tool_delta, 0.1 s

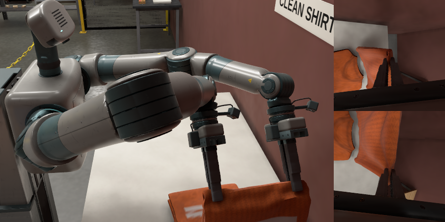R 113 561 601, 13 79 -59, 16 -61 -78, 7. L 317 570 644, 13 80 -59, 17 -61 -78, 8. Base. Camera 1733, 0 48 88, 100 1 0

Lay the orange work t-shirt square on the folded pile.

R500479517499500500498 L499481519499499499497 B500500500
